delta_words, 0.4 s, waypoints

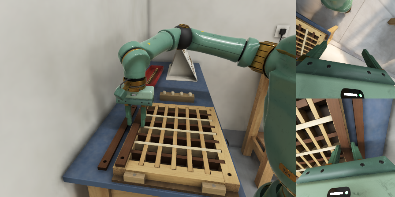R -39 319 510, 0 100 0, -99 0 17, 34. L 263 140 165, 0 100 0, 18 0 -98, 110. Base. Camera 361, 0 42 91, 100 0 0

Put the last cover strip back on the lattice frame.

R left 42 up 7 away 18 tipaway 0 L right 0 tipaway 0 B500500500
